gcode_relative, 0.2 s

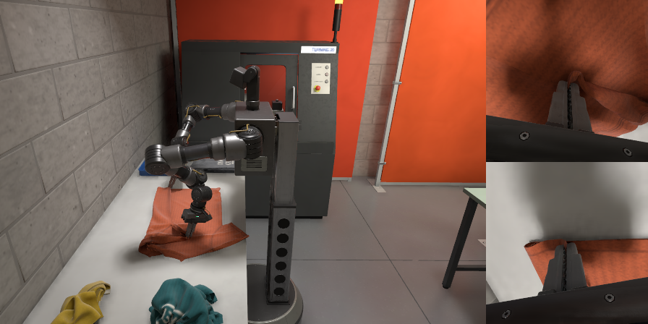R 529 -250 31, 41 0 -91, -91 -5 -41, 2. L 345 243 28, 31 15 -94, 79 51 34, 2. Base. Camera 109 1522 934, -1 -92 -39, -100 1 1

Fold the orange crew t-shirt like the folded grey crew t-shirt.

T1 G91 G1 X0.0 Y0.0 Z0.0 A0.0 B0.0 C0.0 S4.0
T2 G91 G1 X0.0 Y0.0 Z0.0 A0.0 B0.0 C0.0 S26.4
